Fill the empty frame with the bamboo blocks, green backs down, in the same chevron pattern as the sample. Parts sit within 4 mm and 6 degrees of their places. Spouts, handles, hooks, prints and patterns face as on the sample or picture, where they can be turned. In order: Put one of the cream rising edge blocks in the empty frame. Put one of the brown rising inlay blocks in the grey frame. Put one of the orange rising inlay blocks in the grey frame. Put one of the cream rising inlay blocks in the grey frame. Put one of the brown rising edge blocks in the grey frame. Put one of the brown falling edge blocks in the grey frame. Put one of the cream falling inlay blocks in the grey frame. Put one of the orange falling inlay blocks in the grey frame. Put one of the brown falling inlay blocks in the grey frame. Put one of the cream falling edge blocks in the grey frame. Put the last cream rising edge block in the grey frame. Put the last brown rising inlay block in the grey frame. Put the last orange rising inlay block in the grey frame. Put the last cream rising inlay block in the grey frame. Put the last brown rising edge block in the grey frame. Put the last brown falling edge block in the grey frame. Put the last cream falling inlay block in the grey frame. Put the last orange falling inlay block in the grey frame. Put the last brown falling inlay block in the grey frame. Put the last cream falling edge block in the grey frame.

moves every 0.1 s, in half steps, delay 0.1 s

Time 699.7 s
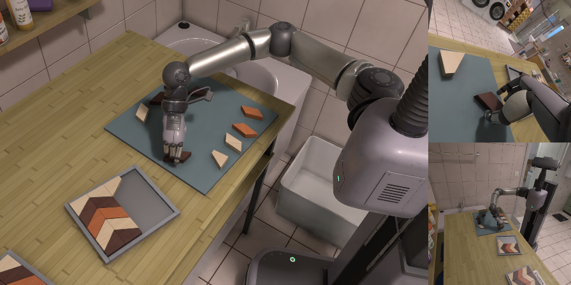C548 R490697415500600500497500400025t513513604i513565606m505536562r491534555e553643470

Rt500504500i500494500
Rt500504500i500494500
Rt500504500i500494500
R501496498t499504500i500494500
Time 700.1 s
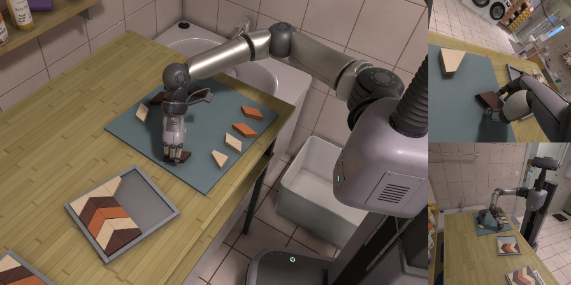C548 R490697415500600500497500400017t513517604i513558606m505536562r491534555e553643470

R501488498t500502500i501496499
R501476498t500507499i501492498m500500499r500500499
R501464496500502500500t501512497i502489496m500500497r500500497
R497454495498506499500
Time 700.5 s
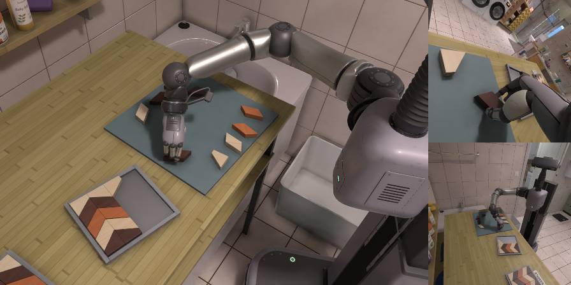C548 R490696415500600500497500400016t513518605i513556606m505536562r491534555e553642470

R493454489498516499500t501514497i501488497m500500497
R487458483496526501500t501513497m500500497r500500498
R477468474493542502500r500500498e504492506
R471480467491554501500m500500497r500500498
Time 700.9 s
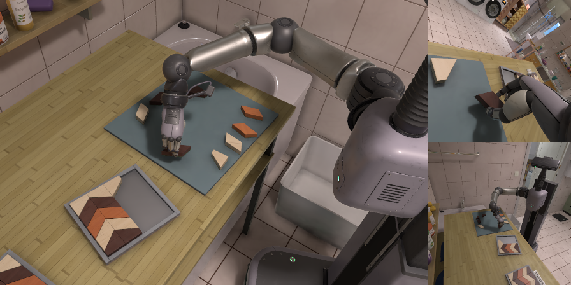C548 R489689414500600499488499401014t513519604i512556606m505536558r491534552e554639471

R462488461489568503500
R456494454488580505500i502487496m500500497r500501498
R453496449487586508500e499472497
R454496447488588511500e489460488
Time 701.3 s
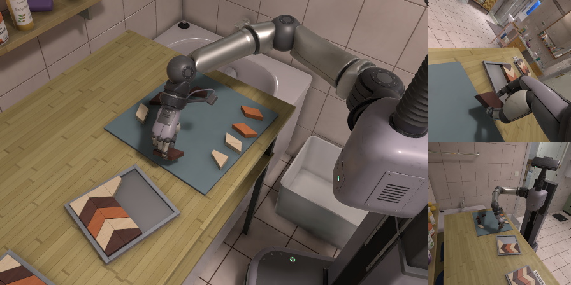C548 R484688409498600495460495409014t513519604i512556606m505536555r491534550e554638471

R455498445488588511500m500501499r500501498e481458479
R456498446488586511500e470472469
R455498444489586513500e460490460
R453496443491588516500e454510454
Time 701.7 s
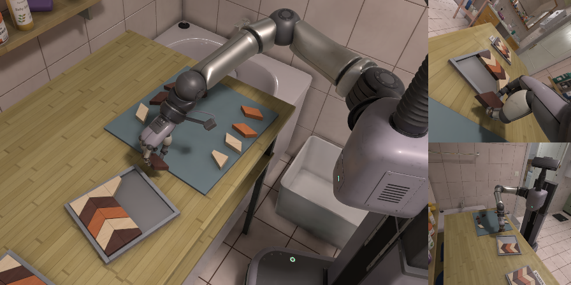C548 R476688401490599493424488437015t513519604i512555605m505537553r491535548e552632469

R451494442492590518500e442522437
R449492444494592519500
R452494447496586520500
R455498450498580518500
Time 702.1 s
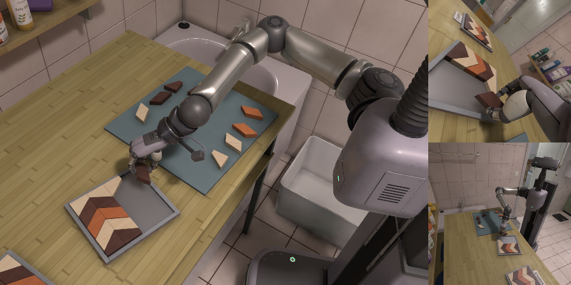C548 R469688393481598496405481477015t513519604i512555605m505537553r491535547e544634460

R465508457500566515500
R471516465500554513500
R481522475499538508500
R488522484500526506500
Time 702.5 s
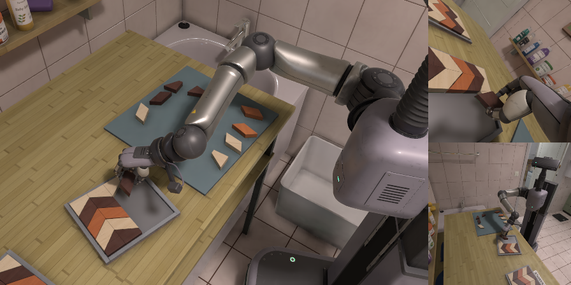C548 R462689387473596504405473513015t513519604i512555605m505537553r491535547e535637446

R495514490
hold
R501504498
hold
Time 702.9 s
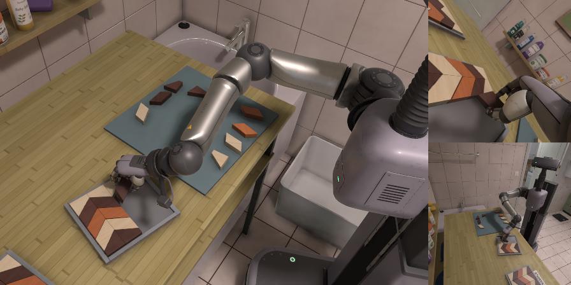C548 R461692385471596507408471524015t513519604i512555605m505537553r491535547e533639440

hold
R501498498
R501500498
R500508500501502503500
R498520499504502506500
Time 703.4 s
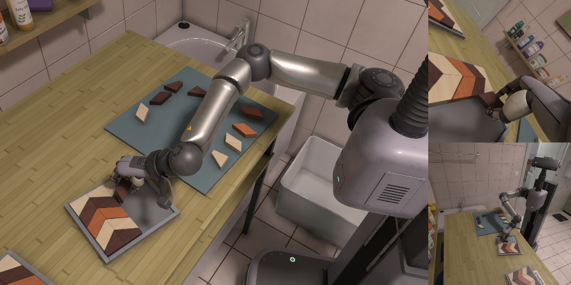C548 R461692385471596507408470524015t513519604i512555605m505537553r491535547e533639440

R498526499e498526493
R499526497503500505500e499522496
R499518497
R497510497
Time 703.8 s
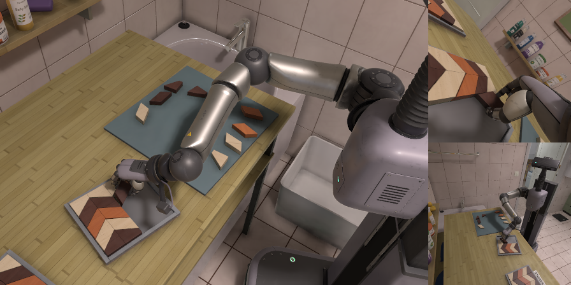C548 R460695385469595509408468524015t513519604i512555605m505537553r491535547e533642439

R497506497
hold
hold
hold
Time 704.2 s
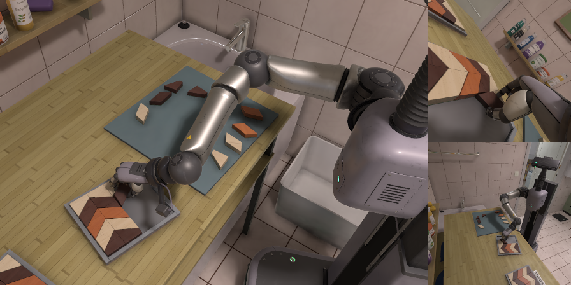C548 R459697385469595509409467524015t513519604i512555605m505537553r491535547e532643438

Rt501510498i502490497r500501500
R500498500t500504499i500496499
R498496499t500499500i500501500r500499500
R498494499t500498500i500502500r500499500
R501488498t500497500i500503500
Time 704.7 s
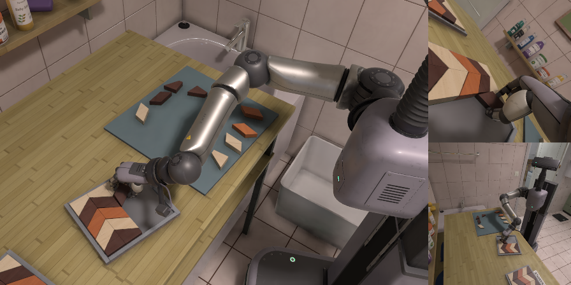C548 R459697385469595509409467524017t513517604i512557605m505537553r491535547e532643438

R504482499t500497500i500504500
R508470501500498500500t500491500i500511500m500499504r500499503
R515460507500496500500t500494500m500500505r500499505
R529456520499490497500m500500505
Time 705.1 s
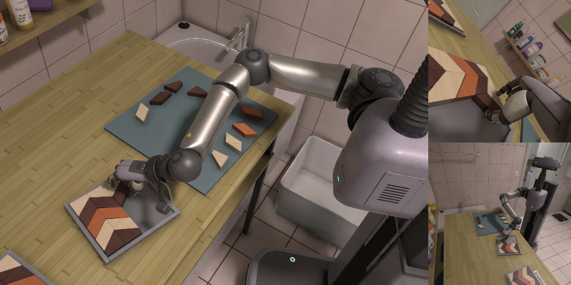C548 R460694385469595509408467524027t512512605i512565606m505537555r491534549e532641439

R548458534500484494500m500500505r500500505
R571464554499474491500m500500504e549474602
R595472571498464487500
R618482589499454485500m500500502r500500501
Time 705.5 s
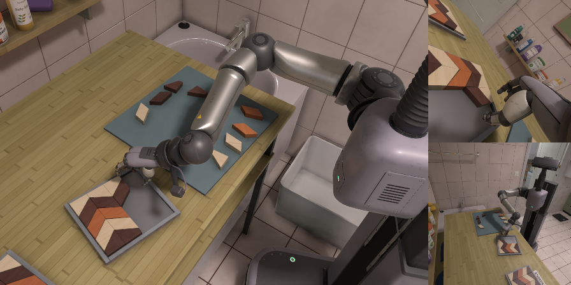C548 R467688390471595506406470516031t512510604i512569605m505537561r491534554e536637447

R636490601499448483500t500501500
R648496609500444481500
R653498612502442480500e682492632
R653498610502442480500e701502613
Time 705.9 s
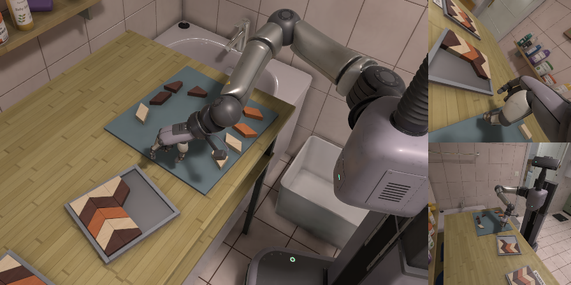C548 R486687406479598499403479490030t512510604i512569605m505537563r491534555e553633470

R653498610504442480500e711516587
R652500608504442480500e718532562
R649502605506442481500
R641510598505444485500
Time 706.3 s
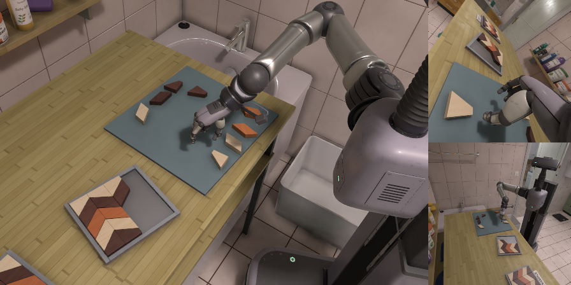C548 R510687423490599497408490461030t512510604i512569605m505537563r491534555e584634486

R627516587504448487500
R607522572504456489500
R586526559505466491500
R562526543504476493500
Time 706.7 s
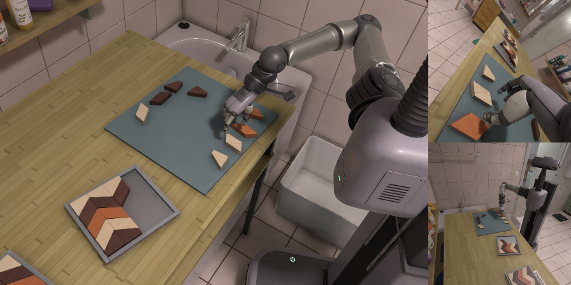C548 R529690437497600498421497439030t512510604i512569605m505537563r491534555e612642486

R541524528504484495500
R522516516
R510510507501494496500
hold
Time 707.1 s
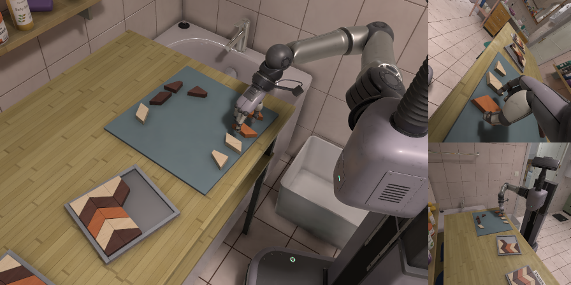C548 R536693441499600500427499432030t512510604i512569605m505537563r491534555e621645484

hold
R501500498
hold
R499500497t500504500i500496500
R498510499t500505500i500495500
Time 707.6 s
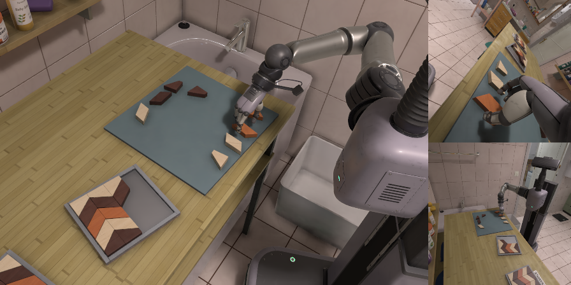C548 R536693442500600500427500431030t512510604i512569605m505537563r491534555e621645484

R497520501t500505500i500495500
R497524501t500504500i500494500
R497520501t500504500i500495500
Rt500504500i500494500
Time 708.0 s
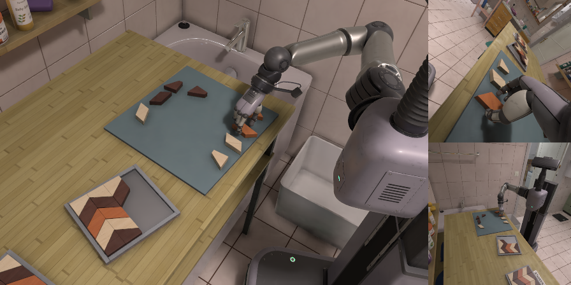C548 R536696442500600500427500431021t513516604i512562606m505537563r491534555e620645484

R498506499t500504500i500494500
Rt500504500i500494500
Rt500501500i500498500
R499490497t500505499i501494498m500500499
R499478497t501510498i502490497m500500497r500500497
